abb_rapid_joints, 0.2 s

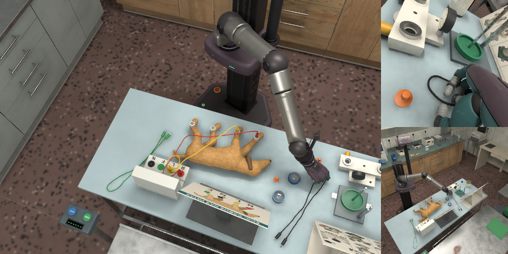R joints -68 76 -11 50 58 33 -64, 303 674 -1, -10 0 -99, 0 100 0, 7, tips 18 31 107, 18 63 108, 7 44 75, -10 40 66, -21 39 60. Torso joints 705. Camera 1026 688 1547, -32 -35 -88, -64 77 -7
MoveAbsJ [-68.0,75.6,-10.5,50.3,57.9,32.8,-63.9], vmax, fine, tool0;
g_MoveTo 6.7;
Set_thumb [17.6,31.4,106.5];
Set_index [18.2,62.7,108.1];
Set_middle [6.6,43.5,74.6];
Set_ring [-9.8,40.4,66.0];
Set_little [-21.3,39.0,59.7];
Set_torso [705.1];

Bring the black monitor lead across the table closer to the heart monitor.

MoveAbsJ [-67.9,76.1,-10.3,50.0,58.0,32.6,-64.2], vmax, fine, tool0;
g_MoveTo 6.5;
Set_thumb [17.7,31.3,106.5];
Set_index [18.3,62.6,108.1];
Set_middle [6.6,43.5,74.8];
Set_little [-21.2,39.1,59.8];
